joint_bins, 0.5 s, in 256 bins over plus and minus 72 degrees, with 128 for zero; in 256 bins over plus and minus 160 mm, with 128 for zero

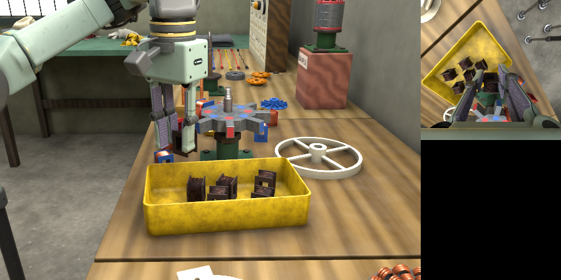R joints -63 109 70 122 63 96 54, 591 -20 115, 0 1 -100, -88 47 1, 29. Torso joints 561. Base. Camera 708 -534 328, -12 92 -38, 99 12 -1

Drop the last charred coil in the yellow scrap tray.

144 126 143 129 137 117 85 43 129 128 128 128
